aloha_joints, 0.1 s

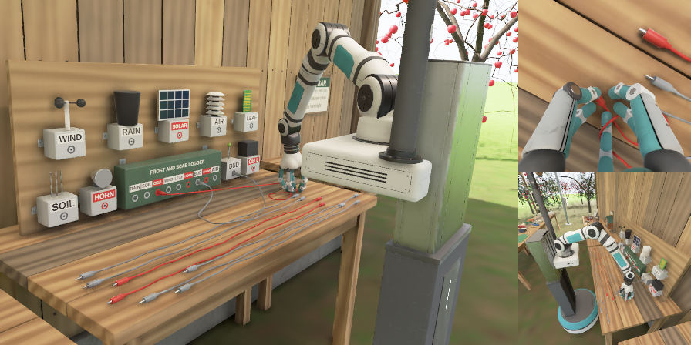R joints 34 60 85 161 -36 98, 530 -369 23, -9 -17 -98, 43 88 -19, 32, tips 0 -23 147, 22 -7 147, 14 19 147, -12 23 147, -22 -7 147. Torso joints 766. Base. Camera -370 1099 514, 57 -78 -25, -79 -60 6
[0.586, 1.040, 1.487, 2.806, -0.620, 1.714, 0.20, 0.000, -0.023, 0.147, 0.022, -0.007, 0.147, 0.014, 0.019, 0.147, -0.012, 0.023, 0.147, -0.022, -0.007, 0.147, 0.766, 0.000, 0.000, 0.000]

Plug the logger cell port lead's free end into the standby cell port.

[0.591, 1.055, 1.479, 2.803, -0.615, 1.717, 0.18, 0.000, -0.023, 0.147, 0.022, -0.008, 0.147, 0.014, 0.019, 0.146, -0.014, 0.014, 0.145, -0.022, -0.007, 0.147, 0.766, 0.000, 0.000, 0.000]
